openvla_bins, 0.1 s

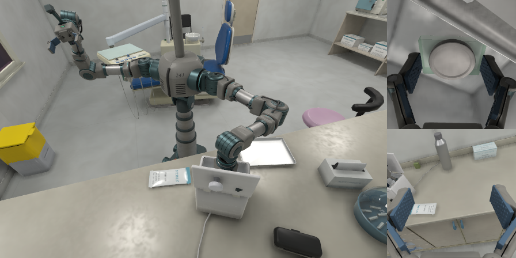R -508 -320 723, 25 82 -52, -96 28 -2, 96. L 114 210 717, 2 74 68, -96 20 -19, 76. Base. Camera 773, -3 -74 -67

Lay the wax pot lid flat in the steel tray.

128 128 128 128 128 128 255 128 128 128 128 128 128 96 128 128 128
